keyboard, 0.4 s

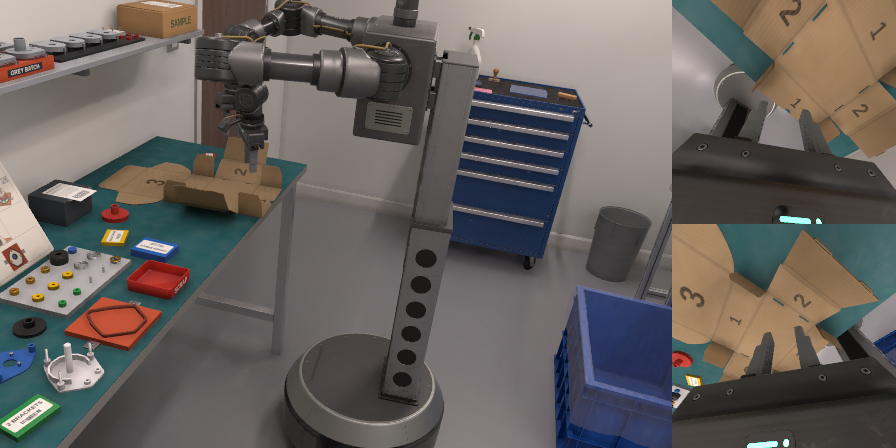R -267 623 1881, -1 100 -9, 80 6 59, 30. L -179 637 1650, 1 99 15, -37 -13 92, 45. Base. Camera 791, 5 44 90, 99 -11 0

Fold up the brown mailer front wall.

R> a21 f36 s26 i3 e34 l2 L> d61 f24 w74 k1 q24 l2
